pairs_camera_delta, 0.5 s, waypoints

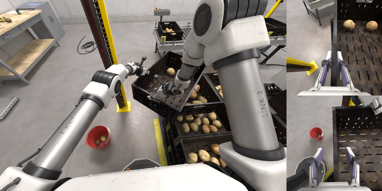R 64 -10 683, -52 16 84, 60 -63 49, 65. L 30 -200 870, 46 -9 88, 80 47 -37, 13. Camera 1618, 0 -61 -79

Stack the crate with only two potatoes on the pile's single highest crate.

R: position x=+1 y=+19 z=+25 rotation rx=+0.0 ry=+0.1 rz=+0.0 | L: position x=-1 y=-1 z=+0 rotation rx=+0.2 ry=-0.1 rz=-0.1 grip=-13
